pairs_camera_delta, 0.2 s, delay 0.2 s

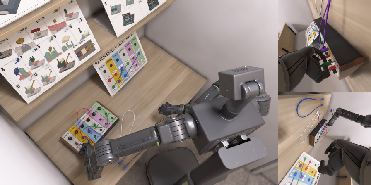R 137 82 1364, -60 -46 65, -78 49 -38, 12, tips 14 22 90, 14 57 92, 6 37 62, -9 33 56, -18 33 50. L -337 319 1301, -83 -19 52, -45 78 -43, 2, tips 15 -28 90, 19 -47 92, 6 -38 53, -8 -36 47, -18 -35 42. Base. Camera 2187, 6 -51 -86

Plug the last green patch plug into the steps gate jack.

R: position x=-1 y=+0 z=+0 rotation rx=+0.0 ry=+0.1 rz=+0.0 grip=+1 thumb thumb_x=+0 thumb_y=+0 thumb_z=+0 index index_x=+0 index_y=+1 index_z=+0 middle middle_x=+0 middle_y=+0 middle_z=+0 ring ring_x=+0 ring_y=+0 ring_z=+0 little little_x=-1 little_y=+0 little_z=-1 | L: position x=-1 y=+2 z=+0 rotation rx=-0.1 ry=+0.0 rz=+0.0 grip=-2 thumb thumb_x=+1 thumb_y=-9 thumb_z=-4 index index_x=-1 index_y=+10 index_z=-6 middle middle_x=+0 middle_y=+0 middle_z=-1 ring ring_x=+0 ring_y=+0 ring_z=+0 little little_x=+0 little_y=+0 little_z=+0 | base forward=+0 left=+0 turn_left=+0.0
